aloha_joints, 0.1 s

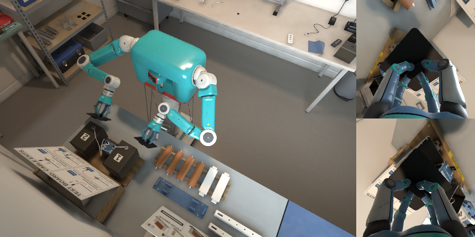R joints 48 53 -53 137 17 -89 -18, 472 -190 212, 82 8 -57, -12 99 -4, 33, tips 0 -22 122, 11 0 123, 0 25 122, -10 0 123. L joints 47 40 -58 136 8 -100 -17, 447 141 187, 81 -5 -58, 10 99 4, 33, tips 0 24 121, 12 0 123, 0 -22 121, -9 0 123. Torso joints 417. Base. Camera 832 582 1337, -45 -27 -85, -54 84 2
[0.817, 0.706, -1.015, 2.380, 0.139, -1.738, -0.299, 0.26, 0.000, 0.024, 0.121, 0.012, 0.000, 0.123, 0.000, -0.022, 0.121, -0.009, 0.000, 0.123, 0.833, 0.931, -0.925, 2.399, 0.296, -1.549, -0.312, 0.26, 0.000, -0.022, 0.122, 0.011, 0.000, 0.123, 0.000, 0.025, 0.122, -0.010, 0.000, 0.123, 0.417, 0.000, 0.000, 0.000]

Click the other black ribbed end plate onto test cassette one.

[0.795, 0.611, -1.171, 2.316, -0.168, -1.736, -0.238, 0.15, 0.000, -0.001, 0.107, -0.019, 0.001, 0.099, 0.002, 0.012, 0.097, 0.025, 0.000, 0.092, 0.740, 0.874, -1.033, 2.378, -0.046, -1.510, -0.252, 0.15, 0.000, 0.004, 0.106, -0.019, 0.001, 0.100, -0.001, -0.012, 0.095, 0.023, 0.001, 0.096, 0.417, 0.000, 0.000, 0.000]
